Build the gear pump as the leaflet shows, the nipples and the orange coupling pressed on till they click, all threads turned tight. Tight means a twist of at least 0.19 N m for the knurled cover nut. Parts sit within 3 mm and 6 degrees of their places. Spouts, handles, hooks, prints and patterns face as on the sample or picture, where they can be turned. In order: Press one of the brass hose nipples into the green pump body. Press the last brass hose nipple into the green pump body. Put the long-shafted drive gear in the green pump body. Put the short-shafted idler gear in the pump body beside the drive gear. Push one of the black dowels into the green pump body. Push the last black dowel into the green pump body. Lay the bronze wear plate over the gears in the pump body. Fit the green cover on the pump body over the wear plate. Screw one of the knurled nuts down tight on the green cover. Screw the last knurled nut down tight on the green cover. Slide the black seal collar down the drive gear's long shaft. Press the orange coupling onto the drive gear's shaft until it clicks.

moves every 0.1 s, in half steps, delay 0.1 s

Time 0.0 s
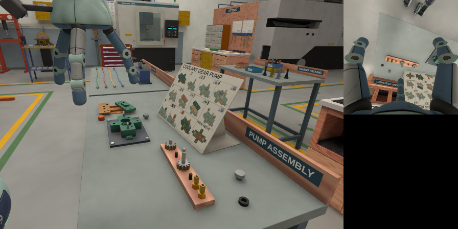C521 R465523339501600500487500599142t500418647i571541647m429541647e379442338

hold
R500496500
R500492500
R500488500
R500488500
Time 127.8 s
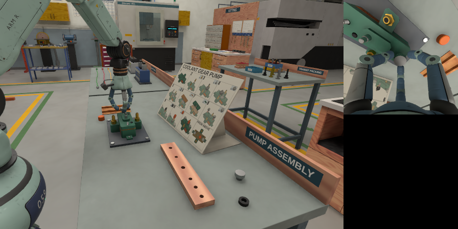C521 R447581462500600500438500578035t500474646i522513647m477513647e420462401

R500500500500382500500
R500500500500380500500
R500500500500380500500
R500500500500380500500
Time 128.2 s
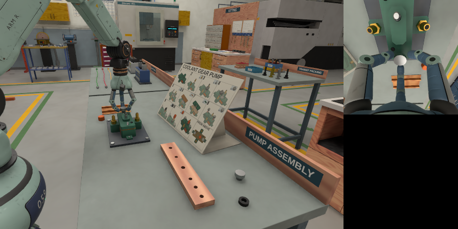C521 R447581462500600500400500500035t500474646i522513647m477513647e420462401

R500500500500382500500
R500500500500380500500
R500500500499390502500
R500500500499432502500
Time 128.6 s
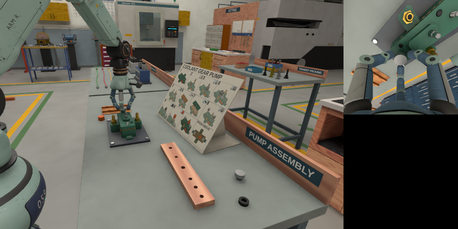C521 R447581462500600500435500424035t500474646i522513647m477513647e420462401

R500500500500474500500
R500500500
hold
Rt500505500i495497500m505498500
R500500500502506501500
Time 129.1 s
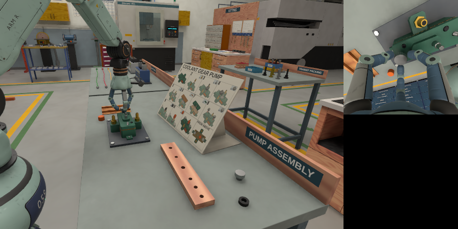C521 R447581462500600500444500417035t500474646i522513647m478513647e420462402

R500500500500516500500t500505500m505498500
R500500500500552500500t500499500i499500500m505497500
R500500500500590500500t500499500m504497500
R500500500500608500500t500502499i497499499m501499499
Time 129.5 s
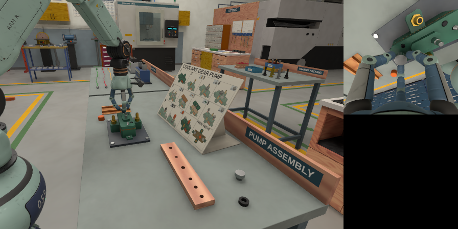C521 R447581462500600500424500435028t500477647i520511647m483511647e421462401

R500500500500612500500t500508497i491495496m506496496
R502502501500610500500t500513495i485492493m511492493
R500500500500608500500t500516494i483490491m515489491
R500500500500612500500t500514494
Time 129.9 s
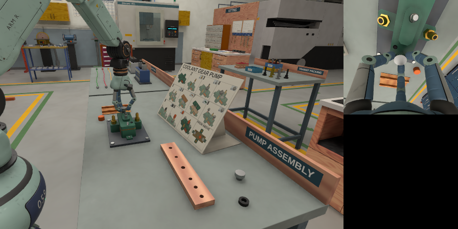C521 R448581462500600501400500502025t500478646i517510647m484511646e421462401

R500500500500612500500
R501500498498610499500
R499500498500612500500
R498500499500612500500
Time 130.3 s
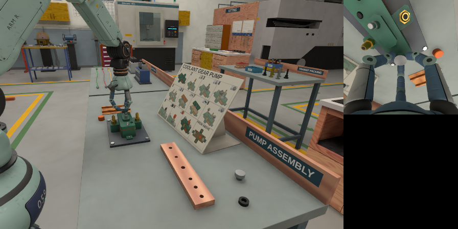C521 R448581462501600500443500582024t500479646i516511646m484510646e420462401

R499500498499610502500
R499500498499612502500
R498500499500612500500i486488491
R498500499500610500500
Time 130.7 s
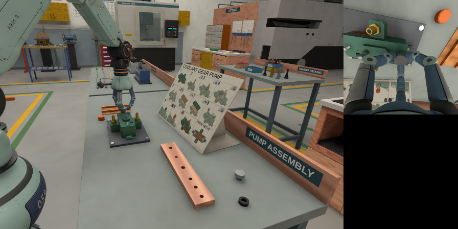C521 R448581462500600500512500599024t500479646i516511646m483510646e421462402

R496500499500610500500
R496500499500614500500
R496500499500612500500
R496500499500612500500
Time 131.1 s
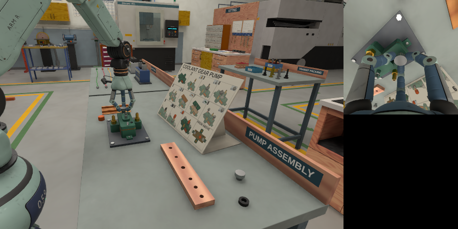C521 R448581462500600501587499549024t500479646i517511646m484510646e421462401

R496500501500612500500
R498500501500612500500
R498500501500610500500
R498500501500610500500
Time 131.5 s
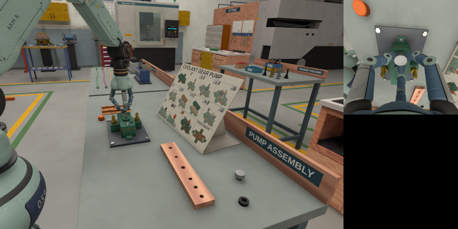C521 R448581462500600500598500479024t500479646i517511646m484511646e421462402

R498500501500610500500
R498500501500612500500
R498500501500614500500
R498500501500610500500
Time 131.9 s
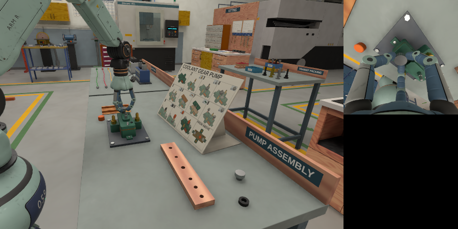C521 R448581462500600500540500408024t500479646i517510646m484511646e421462402

R499500502500602500500
R499500502500564500500
R499498502500522500500
Rt500511495i487489493m511489493
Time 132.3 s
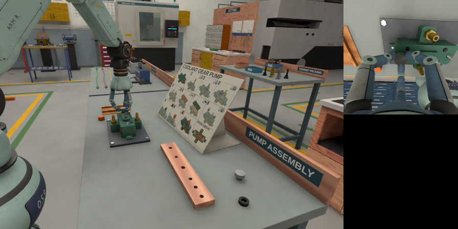C521 R448581462500600500483500401024t500479646i517510646m484510646e421462402

Rt500510496i489490494m509490494
Rt500508497i491492496m508492496
R499500502500494500500t500503499i497497499m503498499
R499500502500484500500t500499500i501501500m499501500
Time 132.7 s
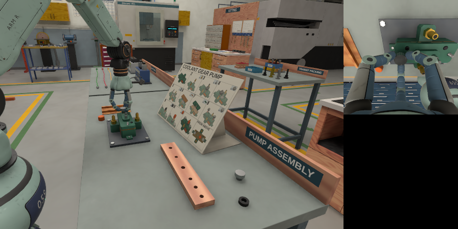C521 R448581462500600500483500401025t500479647i518510647m484510646e421462402

R499500502500444500500t500497500i502502500m498502500
R499500502500402500500t500496500i503501500m497502500
R500500500502386501500
R500500500502380501500t500499500
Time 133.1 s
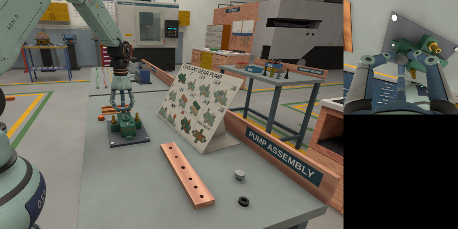C521 R447581462500600500542500409032t500475647i521513647m481512646e421462402

R500500500500380500500i501500499m498501499
R500500500500380500500m498501500
R500500500500382500500t500499500m498500500
R501500498500382500500t500499500i501501500m498500501
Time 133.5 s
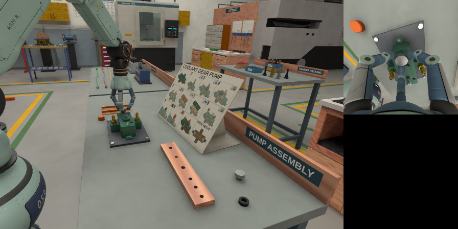C521 R447581462500600500594500466034t500475647i522512646m480513646e421462402

R500500500500382500500
R500500500500380500500m499500500
R500500500500380500500
R500500500499380502500
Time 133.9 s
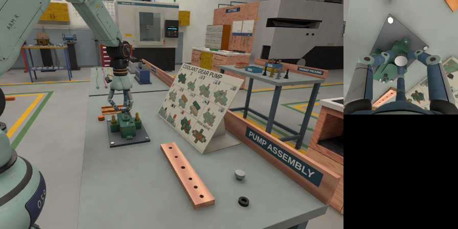C521 R447581462500600501586499552035t500474647i522513646m478513647e420462401

R500500500499380502500
R500500500500380500500
R500500500500380500500
R500500500500380500500
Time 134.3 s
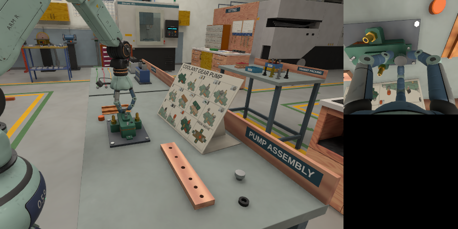C521 R447581462500600500502500600035t500474647i522513646m478513646e421462401

R500500500500378500500
R500500500500380500500
R500500500500382500500
R500500500500378500500
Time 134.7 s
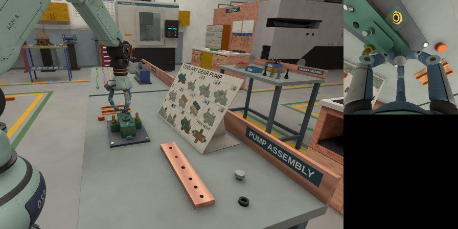C521 R447581462500600500423500564036t500474647i522513646m478513646e421462402

R500500500500380500500
R500500500500380500500
R500500500500380500500
R500500500500380500500
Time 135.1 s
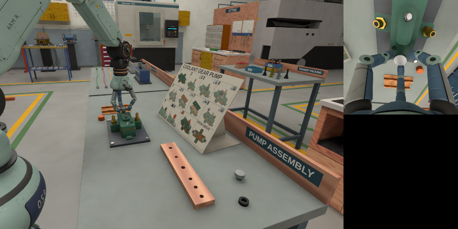C521 R447581462500600500400500490036t500474647i522513646m478513646e421462402

R500500500500382500500
R500500500500386500500
R500500500500430500500
hold
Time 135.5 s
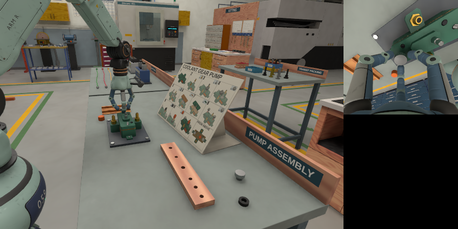C521 R447581462500600500440500420036t500474647i522513646m478513646e420462402

hold
hold
R500500500500504500500t500505500i496498500m504497500
R502500501500516500500
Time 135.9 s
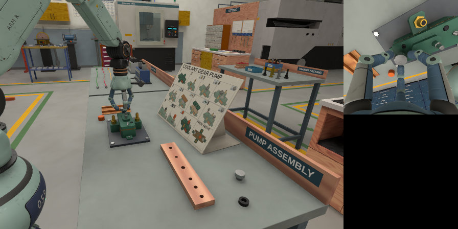C521 R447581462501600500442500418034t500475647i522513646m478513646e420462402

R502500501500556500500t500505500i496498500
R500500500500596500500t500505500i496497500m504498500
R500500500500614500500t500500499i501500500m504498500
R500500500500618500500t500503499i497498499m502499499
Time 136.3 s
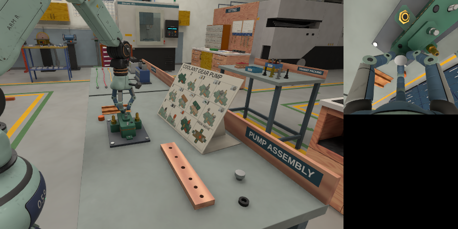C521 R448581462500600500406500466027t500478647i519511647m482511647e421462402

R498500499500620500500t500508497i491496496m508494496
R500500500500620500500t500513495i484492492m513490492
R500500500500618500500t500515494i483492492m515489491
R500500500500620500500
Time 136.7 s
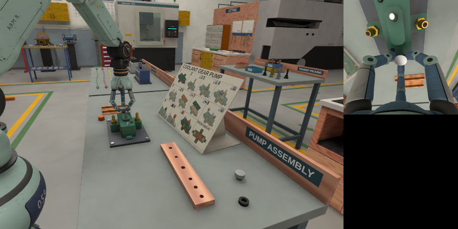C521 R448581462500600500415500553024t500480647i517510646m483511646e421462402

R500500500500618500500i485492492
R500500500500618500500t500513494
R498500499500622500500
R498500499500618500500
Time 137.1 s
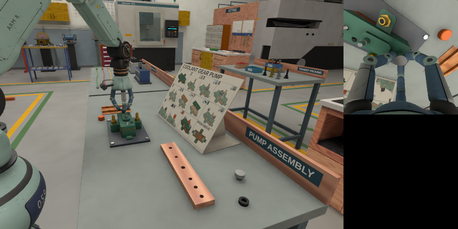C521 R448581462500600500476500597024t500480647i517510646m483510646e421462402

R500500500500620500500
R500500500500622500500
R498500499500620500500
R498500499500618500500
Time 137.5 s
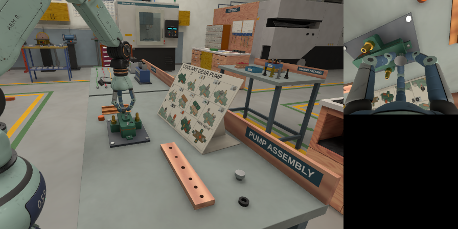C521 R448582462500600500561500579024t500480646i517511646m483511646e421462402

R498500499500618500500
R500500500500618500500
R500500500500618500500
R498500499500622500500m515488491
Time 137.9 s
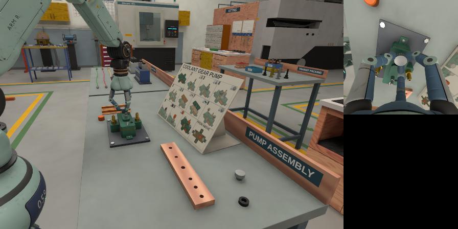C521 R448582462500600500600500491024t500480646i517511646m483511646e421462402

R498500499500620500500
R498500499500618500500
R498500499500622500500
R498500499500618500500
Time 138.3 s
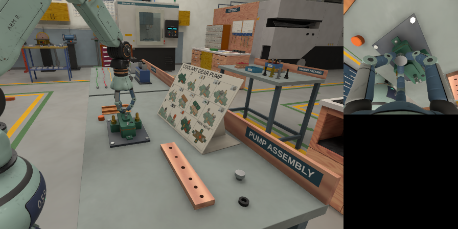C521 R448582462500600500555500417024t500480646i517511646m483511646e421462402

R498500499500618500500
R498500499500610500500
R498500499498572499500
hold
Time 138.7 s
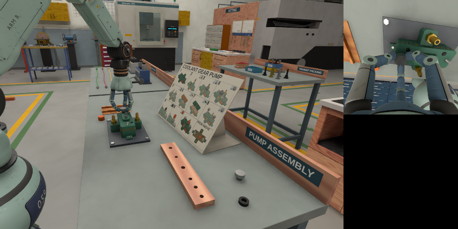C521 R448582462500600500484500401024t500480646i517510646m483510646e421462402

R498500501500504500500
hold
R500500500500498500500t500510496i489494495m511491494
R500500500500494500500t500503499i496498499m504497499
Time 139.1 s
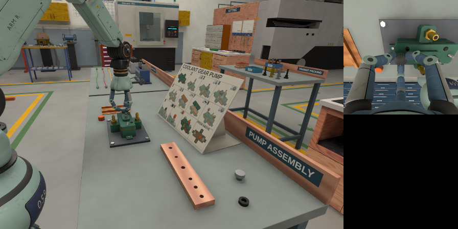C521 R448582462500600500482500402024t500480646i517510646m483510646e421462402

R498498501500482500500t500499500i501500500m499501500
R498500501500444500500t500497500i503501500m497502500
R500500500500404500500t500496500i503502500m497502500
R500500500500384500500
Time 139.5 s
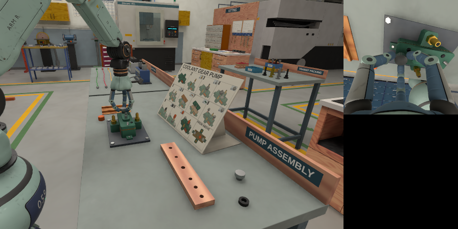C521 R448582462500600500523500403030t500477647i520512647m480512646e421462402

R500500500500382500500m498501500
R500500500500378500500i501500500
R500500500500378500500t500499500i501500500m498500500
R500500500499382502500m499500500
